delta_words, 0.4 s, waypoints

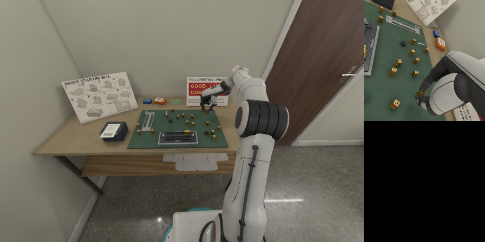R 173 483 692, 0 100 0, -86 0 50, 0, tips 19 51 176, 24 81 178, 9 62 91, -14 58 81, -31 58 73. Base. Head -3 40. Camera 590, 0 64 77, 100 0 0

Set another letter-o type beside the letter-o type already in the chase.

R left 64 up 2 near 58 tipnear 1 cw 23 tipright 2 open 1t502512496i502488496m500502498r500502499l500501499 B500500500
